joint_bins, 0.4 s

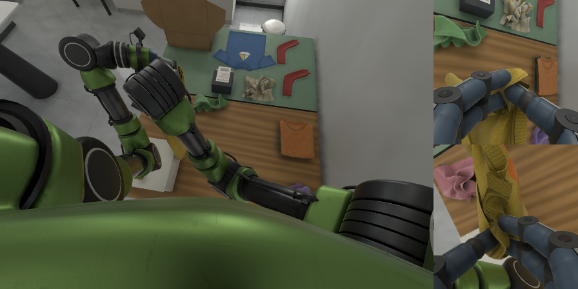R joints -64 32 126 -9 -107 164, 350 211 438, 31 4 -95, -36 -92 -15, 0, tips 0 -13 144, 12 1 145, -12 -1 146. L joints 28 17 133 92 -107 126, 482 212 435, 42 -51 -75, -7 -84 53, 0, tips 0 6 145, 12 -4 147, -12 -5 146. Torso joints 672. Base. Camera 88 11 871, 35 5 -93, 15 -99 0

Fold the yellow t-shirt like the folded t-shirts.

127 128 127 126 129 127 0 128 128 128 128 128 128 128 128 128 129 127 129 128 129 126 0 128 128 128 128 128 128 128 128 128 128 128 128 128
